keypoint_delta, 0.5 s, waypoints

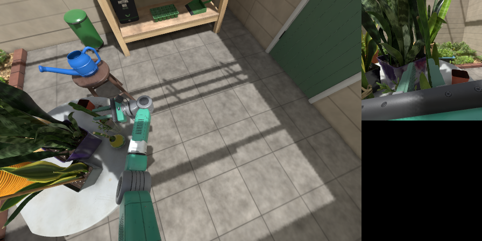R -386 505 226, -97 -7 -25, -23 -20 95, 27. Camera 1223, 0 93 36, 100 0 0

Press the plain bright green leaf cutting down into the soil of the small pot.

R501499498500499499499498499
